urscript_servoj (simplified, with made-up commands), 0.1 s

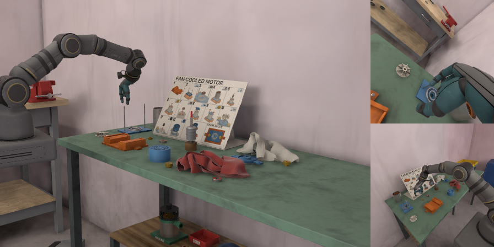R joints -7 48 -3 59 41 72 -93, 574 154 168, 0 -1 -100, 8 100 -1, 27, tips 13 12 104, 13 66 105, 5 37 62. Torso joints 592. Base. Camera -338 -1574 463, 57 80 -20, 81 -58 1
servoj([-0.1194, 0.8312, -0.0523, 1.0368, 0.7132, 1.2489, -1.6311])
rq_move(171)
set_thumb([0.013, 0.012, 0.104])
set_index([0.013, 0.066, 0.105])
set_middle([0.005, 0.037, 0.062])
set_torso([0.592])
set_base([0.000, 0.000, 0.0000])

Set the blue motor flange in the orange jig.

servoj([-0.1203, 0.8282, -0.0523, 1.0405, 0.7130, 1.2480, -1.6313])
rq_move(170)
set_thumb([0.013, 0.013, 0.105])
set_middle([0.005, 0.037, 0.063])
set_base([0.053, 0.001, 0.0477])
